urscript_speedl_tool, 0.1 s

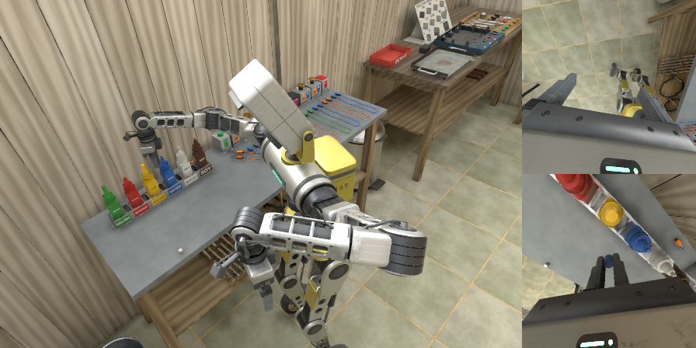R -512 875 1126, 0 100 0, -11 0 99, 15. L -73 734 455, 0 100 0, -37 0 93, 110. Base. Camera 1095, -6 65 76, 100 9 0

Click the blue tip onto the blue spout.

speedl(in_tool([-0.009, 0.171, -0.046, -0.02, -0.03, 0.19]), a=5) # right
rq_move(255) # right
speedl(in_tool([0.000, 0.000, 0.000, 0.00, 0.00, 0.00]), a=5) # left
rq_move(0) # left
set_base([0.000, 0.000, 0.00])
